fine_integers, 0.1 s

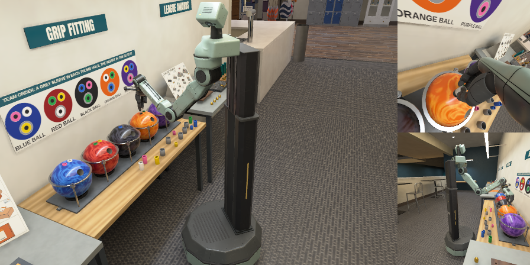R 417 -581 265, 8 9 -99, -21 -97 -10, 15, tips 20 41 148, 31 73 150, 8 75 149, -14 52 68. Base. Camera 552 1426 1100, -24 -85 -48, -96 29 -4
41727,-58086,26463,-30278,3257,-1038,1451,1992,4050,14846,3141,7326,15008,751,7496,14949,-1426,5212,6764,0,0,0

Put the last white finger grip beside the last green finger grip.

41733,-58003,25946,-30249,3250,-1162,0,2124,5270,14475,3004,6717,14819,752,6896,14700,-1379,5152,6755,1,2,-2
